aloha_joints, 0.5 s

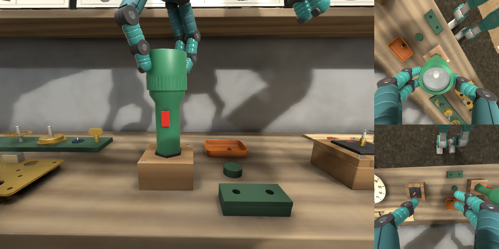R joints 132 79 -71 118 120 -99 -17, 401 -183 240, 0 1 -100, 1 100 1, 69, tips 0 -44 145, 12 42 146, -12 43 146. L joints 121 47 -64 103 -76 102 -134, 448 34 184, 0 0 -100, -78 63 0, 51, tips 0 34 145, 12 -35 146, -12 -31 146. Torso joints 381. Base. Head 0 14. Camera 189 0 155, 97 0 -24, 0 -100 0
[2.116, 0.829, -1.116, 1.796, -1.330, 1.774, -2.344, 0.40, 0.000, 0.034, 0.145, 0.012, -0.035, 0.146, -0.012, -0.031, 0.146, 2.298, 1.383, -1.245, 2.067, 2.089, -1.727, -0.305, 0.55, 0.000, -0.044, 0.145, 0.012, 0.042, 0.146, -0.012, 0.043, 0.146, 0.381, 0.000, 0.000, 0.000, -0.001, 0.244]

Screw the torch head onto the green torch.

[2.121, 0.824, -1.116, 1.797, -1.329, 1.775, -2.347, 0.44, 0.000, 0.038, 0.145, 0.012, -0.038, 0.146, -0.012, -0.035, 0.146, 2.298, 1.383, -1.245, 2.068, 2.089, -1.727, -0.304, 0.55, 0.000, -0.043, 0.145, 0.012, 0.042, 0.146, -0.012, 0.043, 0.146, 0.381, 0.000, 0.000, 0.000, -0.001, 0.243]
